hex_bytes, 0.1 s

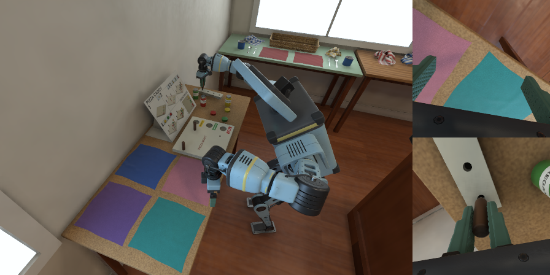R -4 877 1521, 0 100 1, -58 1 -81, 17. L 45 776 485, 0 100 0, 4 0 -100, 110. Base. Camera 1749, 2 69 72, 100 -3 0

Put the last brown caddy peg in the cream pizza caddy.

80680774F800800800FFF800800800800800800000800800800
